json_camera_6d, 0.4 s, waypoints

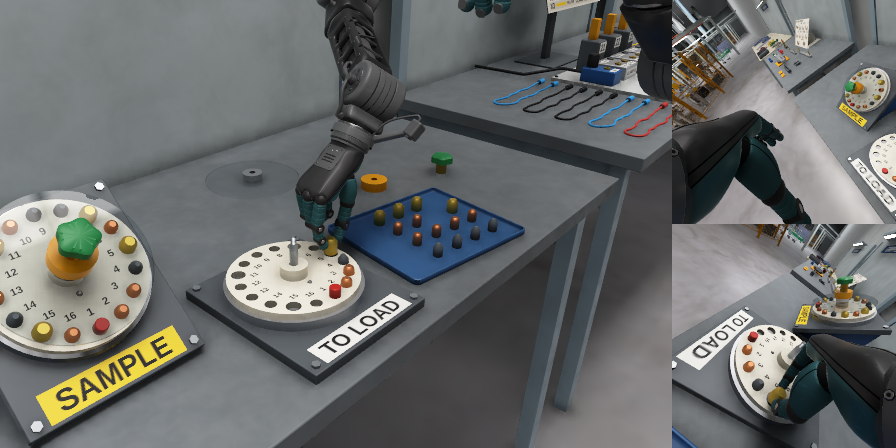R -10 21 904, -1 89 46, -69 33 -65, 7, tips 15 30 124, 16 60 125, 7 45 63, -10 43 56. L 156 -210 555, -1 88 47, 68 -34 65, 96, tips 15 12 123, 21 -106 124, 4 -106 125, -13 -107 122. Base. Camera 507, 1 -88 -47
{"right": {"position": [-0.010, 0.021, 0.904], "rotation": [0.725, 0.328, -0.605, -0.688, 0.329, -0.647], "gripper": 0.007, "thumb": [0.015, 0.030, 0.124], "index": [0.016, 0.060, 0.125], "middle": [0.007, 0.045, 0.063], "ring": [-0.010, 0.043, 0.056]}, "left": {"position": [0.156, -0.210, 0.555], "rotation": [-0.735, -0.323, 0.596, 0.678, -0.336, 0.654], "gripper": 0.096, "thumb": [0.015, 0.012, 0.123], "index": [0.021, -0.106, 0.124], "middle": [0.004, -0.106, 0.125], "ring": [-0.013, -0.107, 0.122]}, "base": [0.000, 0.000, 0.000]}

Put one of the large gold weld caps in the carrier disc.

{"right": {"position": [-0.010, 0.029, 0.908], "rotation": [0.726, 0.328, -0.605, -0.688, 0.329, -0.647], "gripper": 0.000, "thumb": [0.016, 0.041, 0.121], "index": [0.017, 0.050, 0.122], "middle": [0.007, 0.044, 0.063], "ring": [-0.010, 0.043, 0.056]}, "left": {"position": [0.156, -0.210, 0.555], "rotation": [-0.735, -0.323, 0.596, 0.678, -0.336, 0.654], "gripper": 0.096, "thumb": [0.015, 0.012, 0.123], "index": [0.021, -0.106, 0.124], "middle": [0.004, -0.106, 0.125], "ring": [-0.013, -0.107, 0.122]}, "base": [0.000, 0.000, 0.000]}
